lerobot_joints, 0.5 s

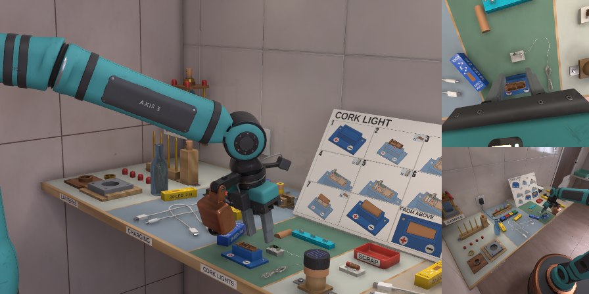R joints 55 -9 121 8 56 146, 380 -413 53, 22 -11 -97, -42 -91 1, 43. Camera -697 -794 491, 89 39 -22, 40 -91 1
{"j1.pos": 55.1, "j2.pos": -9.4, "j3.pos": 121.4, "j4.pos": 8.2, "j5.pos": 55.7, "j6.pos": 145.8, "grip.pos": 39}

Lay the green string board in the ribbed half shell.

{"j1.pos": 51.6, "j2.pos": -1.1, "j3.pos": 113.6, "j4.pos": -0.1, "j5.pos": 67.3, "j6.pos": 152.8, "grip.pos": 28}
